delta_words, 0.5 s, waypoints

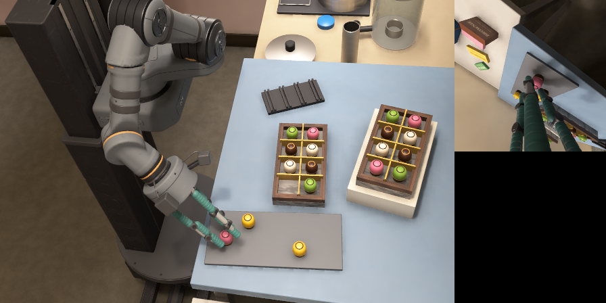R -127 1046 572, 59 75 -30, -67 66 34, 37. Base. Camera 1947, -10 80 60, 99 12 0

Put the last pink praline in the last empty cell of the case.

R up 1 close 10 B500500500
